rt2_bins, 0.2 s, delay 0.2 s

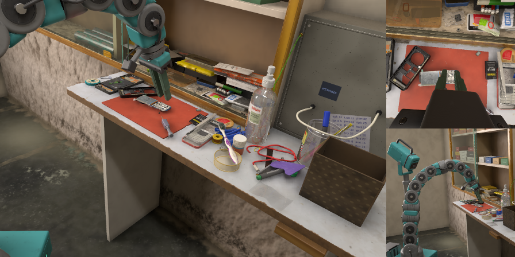R 451 340 46, 27 26 -93, 70 -71 0, 16. Camera 409 -440 415, 14 84 -52, 99 -10 11

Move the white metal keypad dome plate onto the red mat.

0 128 128 124 129 129 127 203
